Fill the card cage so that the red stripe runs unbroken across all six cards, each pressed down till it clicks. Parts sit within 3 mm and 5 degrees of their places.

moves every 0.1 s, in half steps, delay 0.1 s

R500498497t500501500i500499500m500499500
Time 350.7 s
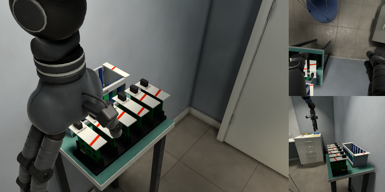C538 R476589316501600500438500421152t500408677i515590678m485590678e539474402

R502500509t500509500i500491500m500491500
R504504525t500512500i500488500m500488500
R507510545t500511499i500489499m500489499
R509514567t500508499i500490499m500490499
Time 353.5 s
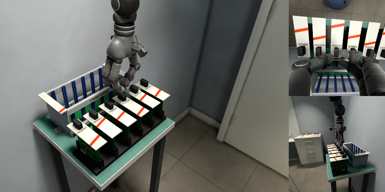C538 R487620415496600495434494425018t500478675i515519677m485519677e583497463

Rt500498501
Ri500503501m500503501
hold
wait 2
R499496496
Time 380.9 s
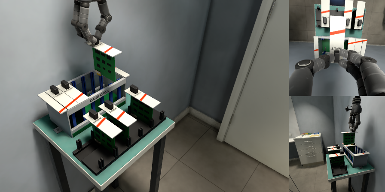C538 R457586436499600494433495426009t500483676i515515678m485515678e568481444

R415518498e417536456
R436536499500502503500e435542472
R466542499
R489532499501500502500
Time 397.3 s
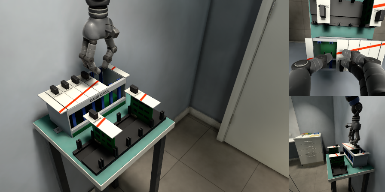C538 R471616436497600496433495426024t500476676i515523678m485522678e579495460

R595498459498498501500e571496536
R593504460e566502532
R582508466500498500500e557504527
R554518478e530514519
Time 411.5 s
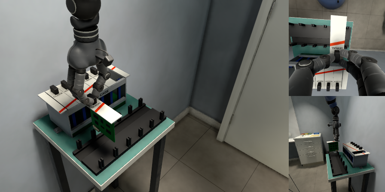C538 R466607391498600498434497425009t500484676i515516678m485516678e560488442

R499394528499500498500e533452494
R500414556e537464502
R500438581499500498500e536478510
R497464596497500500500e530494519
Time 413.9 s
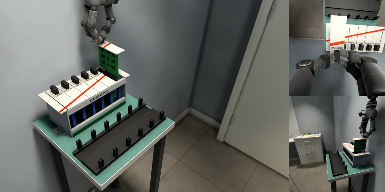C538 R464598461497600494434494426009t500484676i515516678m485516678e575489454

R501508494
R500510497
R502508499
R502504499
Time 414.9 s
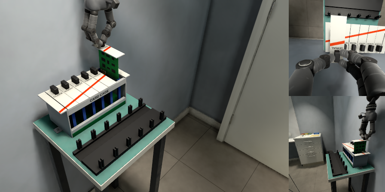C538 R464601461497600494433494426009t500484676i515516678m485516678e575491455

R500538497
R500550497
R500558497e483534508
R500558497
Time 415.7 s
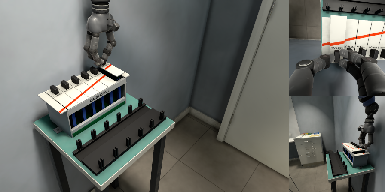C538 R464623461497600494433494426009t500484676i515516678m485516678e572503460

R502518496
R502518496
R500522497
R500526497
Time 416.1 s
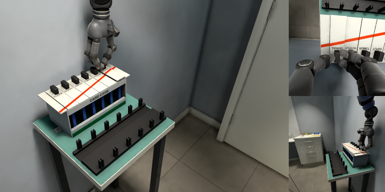C538 R464626461497600494434493426008t500484676i515516677m485516678e572505460

R500522497
hold
hold
R502506499
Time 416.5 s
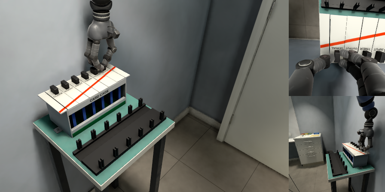C538 R463627461496600494433493426008t500485676i515516677m485516677e571506461

R502496499e492496493
R500494497e492496493
R502494496
hold
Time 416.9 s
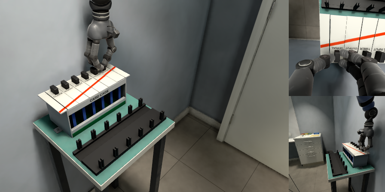C538 R464627461497600494434494426009t500484676i515516677m485516678e572505460

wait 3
R500494497
R500492497
hold
hold
R503494498t500511496i500492497m500492497
Rt500501500i500499500m500499500
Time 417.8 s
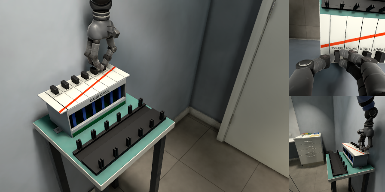C538 R464627461497600494434494426009t500484676i515516678m485516678e572504460

R502496499t500498500i500501500m500501500
Rt500497500i500502500m500502500
Rt500497499i500503499m500502499
Ri500502499
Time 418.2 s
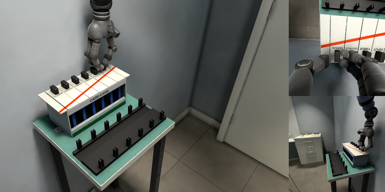C538 R464627461497600494434494426015t500481676i515519678m485519678e572504460

Rm500501500
Ri500499500
Ri500499500
R499498496t500499500i500500501
hold
R500498497t500499501
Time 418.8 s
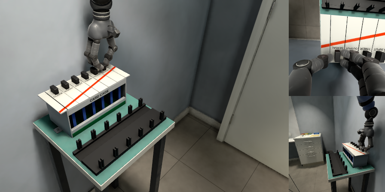C538 R464627461497600494434494426018t500479676i515520678m485520678e572505460

hold
hold
R502480496t500491500i500509500m500509500
R502460496t500490500i500510500m500511500
R505432493i500509500m500509500
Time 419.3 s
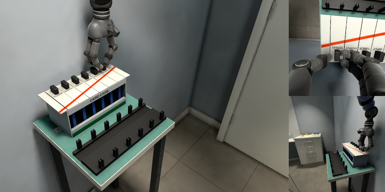C538 R464623461497600494433494426032t500472677i515526678m485526678e573503460

R512412486t500496500
R529408469e528448491
R548418455
R559434446
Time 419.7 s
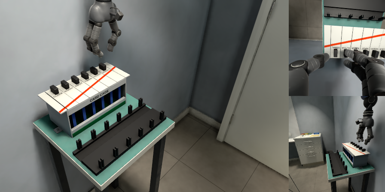C538 R470606455496600495434494426040t500468677i515530678m485530678e581492459

R561448445
R548464455
R531476468e518484501
R515488483e503492498
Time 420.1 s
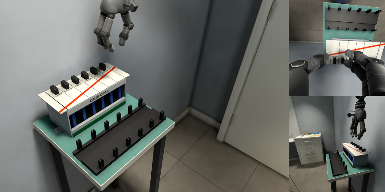C538 R480597447496600495433494426040t500468677i515530678m485530678e590486461

R505494491
hold
hold
hold
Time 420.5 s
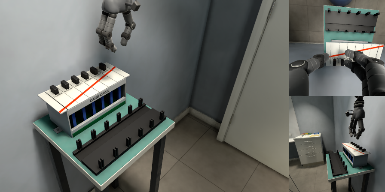C538 R481597446497600494433494426040t500468677i515530678m485530678e591485461

hold
hold
hold
hold
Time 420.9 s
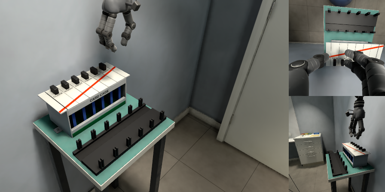C538 R481597446497600494433494426040t500468677i515530678m485530678e591486461

hold
hold
hold
hold
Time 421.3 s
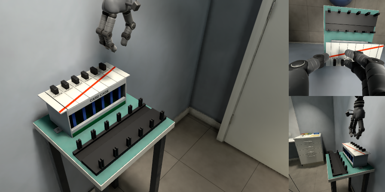C538 R481597446497600494433494426040t500468677i515530678m485530678e591486461

done
